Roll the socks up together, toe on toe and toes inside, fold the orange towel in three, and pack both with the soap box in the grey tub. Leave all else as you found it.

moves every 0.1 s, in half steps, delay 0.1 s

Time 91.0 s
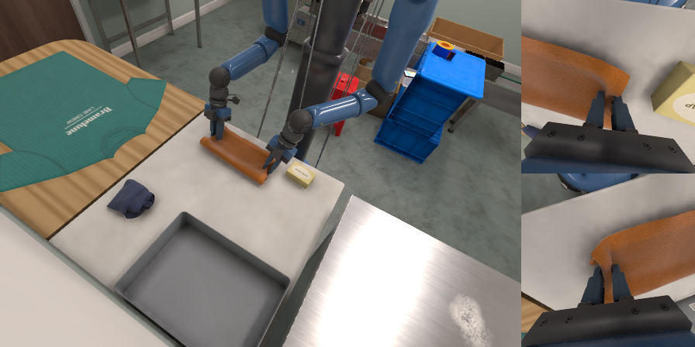C553 R474693434497593464581481445016e525623516 L525693400467593484581519445014e615628443

R507506494502500500490 L491506506502500498493
R502504498502500500490 L496504501500500498490
R502504498500500500490 L502506500500500498493
R500506500500500502492 L502506500500500498494
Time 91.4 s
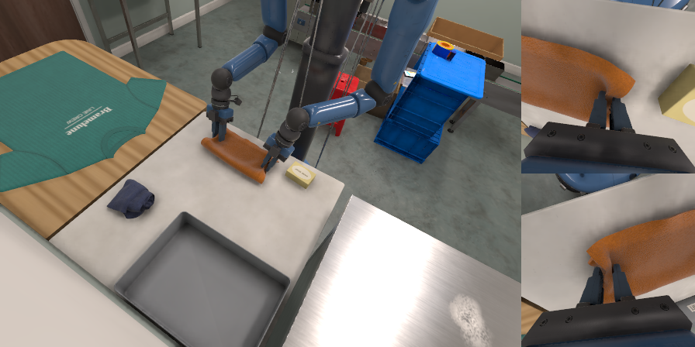C553 R476693433497593464581481445014e525623516 L523693401468593484581519445012e614628443

R498506500502500502493 L502506500500500498494
R500506500502500500491 L502506500502500498492
R500506500502500500491 L502506500502500498492
R498506502502500500493 L502506500500500498494
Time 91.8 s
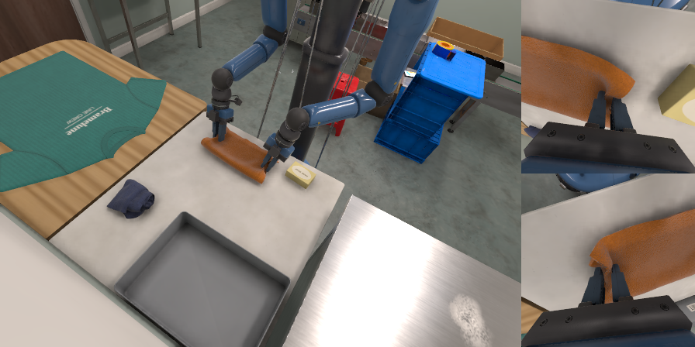C553 R476693432497593464581481445013e524623516 L523693401468593484581519445013e614628443

R498506502502500500494 L502506500500500498494
R498506502502500502494 L502506500500500498494
R500506502502500502494 L502506500500500498494
L502506500500500498494
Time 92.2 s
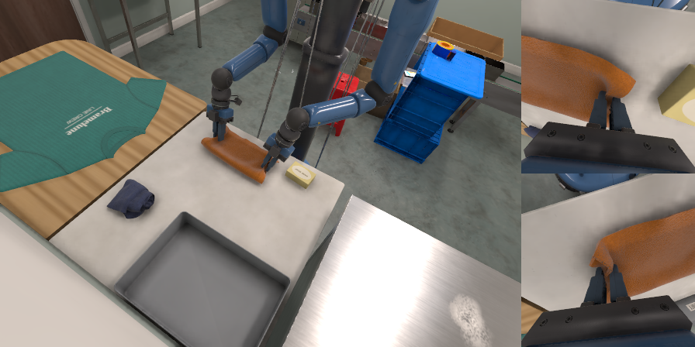C553 R476693433497593464582481445013e525623517 L523693401467593484581519445012e614628443

R498508502
hold
hold
hold
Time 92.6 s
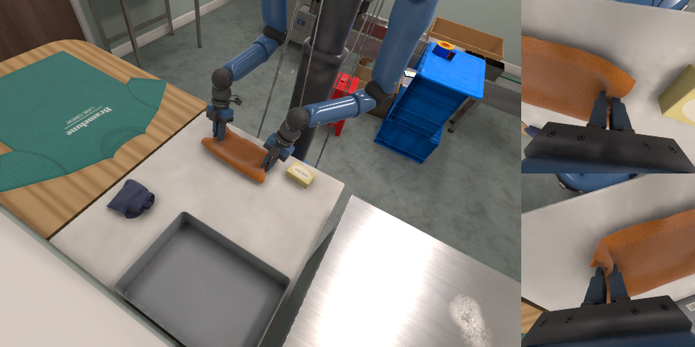C553 R476693433497593464581481445013e525623517 L523693401467593484581519445011e614628443

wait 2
R495478495 L498478492
R491448486 L494448483
R487424470500500502494 L487424470
R486412454500500502494 L487412458498500498500
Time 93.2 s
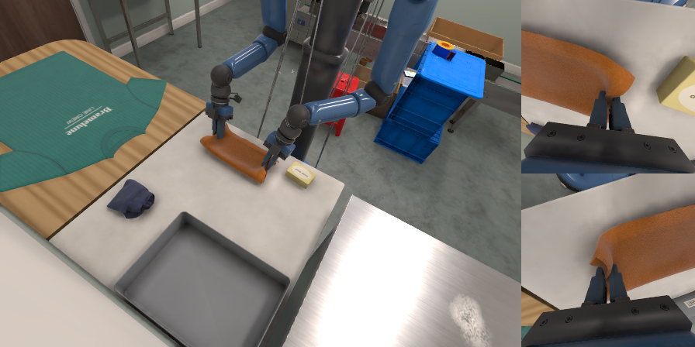C553 R474685430497593464582482445012e523624515 L522685398468593484581518445011e612629442

R488422435499498504494 L488422437493498497500
R490436416498498509500 L490438416491498498500
R490446406498498511500 L492446408489496498500
R489450402496498511500 L491450404487496497500
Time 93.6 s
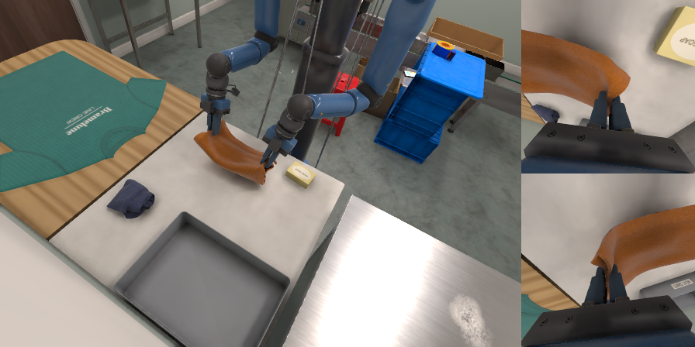C553 R472669415492593463583486446011e511629504 L519669383469593479582515445011e601630438

R491452402496498511500 L493452403487496497500
R491452404496498511500 L494452405489496498500
R491452404496498511500 L494454405489496498500
R491456402498498509500 L493456403489496496500
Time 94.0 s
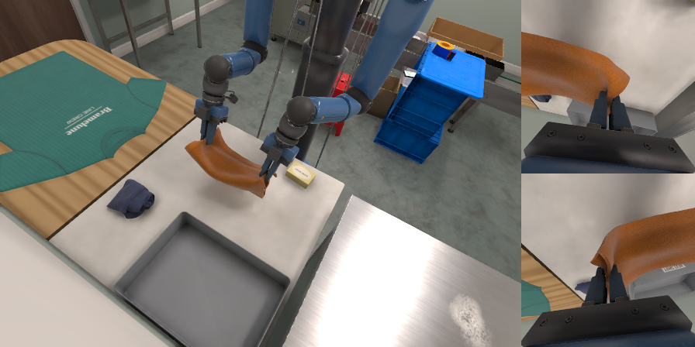C553 R469658393485591461585492447011e502630484 L517658361471591471584509447011e589630428

R488460400498498509500 L493458401491498496500
R488464398498498509500 L490462400491498498500
R488468398497500507500 L490468400492498500500
R486472399499500504500 L490472398494498499500
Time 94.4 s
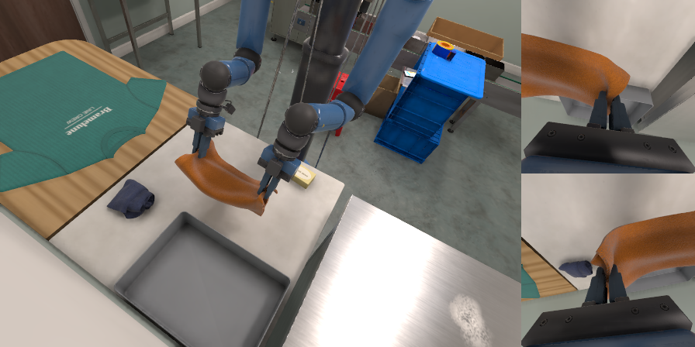C553 R466650370480589460586496448011e497626462 L515650339474590464585504448011e579626414

R486476397499498504500 L490476398
R486478397 L488478398496498501500
R486480397498500502500 L488480398
R486480397498500502500 L488480398498500498500
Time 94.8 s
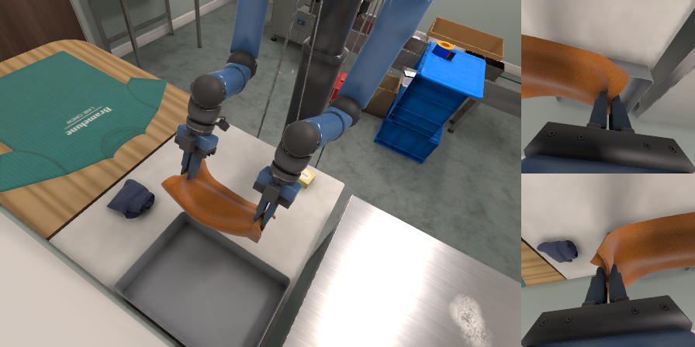C553 R463644346478589459586498449011e493616441 L512644316474589461586503449011e571618398

R486480397498500502500 L490480398496500499500
R486480397499500504500 L488480400
R486482401 L489480404
R488482408498498502500 L490482410496498501500
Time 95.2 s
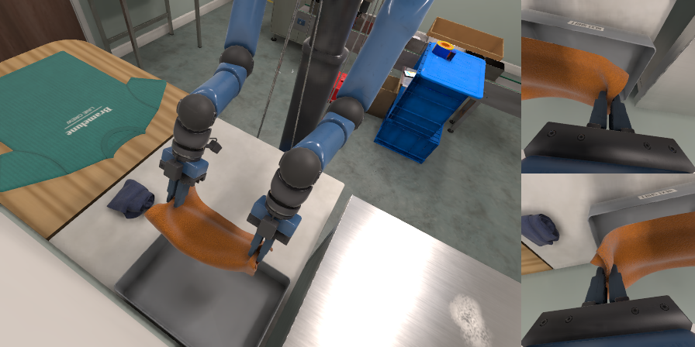C553 R459640323476588459586500449011e490599422 L509640293475588460586501448011e564605381

R489484423 L490484424
R491488441498500502500 L493488442498500498500
R495494468 L495492468
R498498492 L498496490
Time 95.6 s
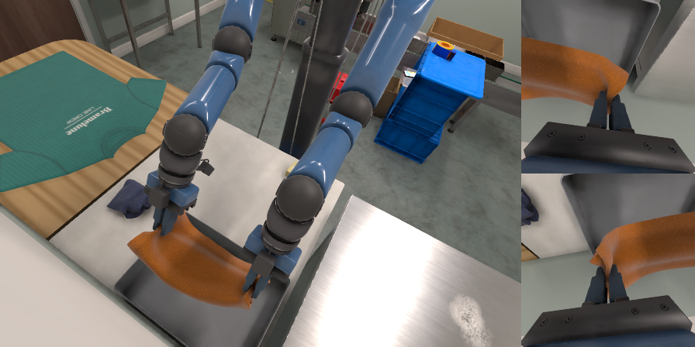C553 R457637307475588459586501449011e488580409 L508638277475588459586500449011e561593371

hold
hold
hold
hold
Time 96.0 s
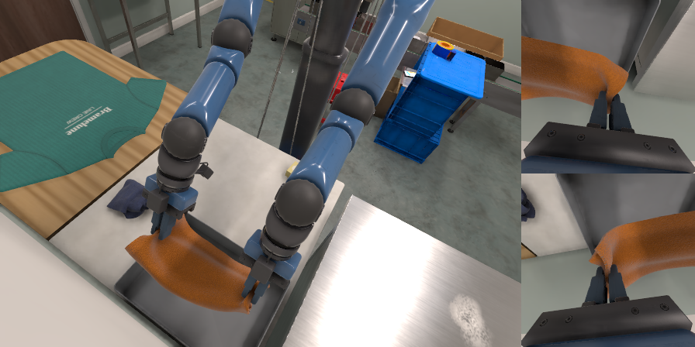C553 R457637307475587458586500449011e488580409 L507637277475588458586500449011e561593371

R498500500
hold
R498500502 L500498502
hold
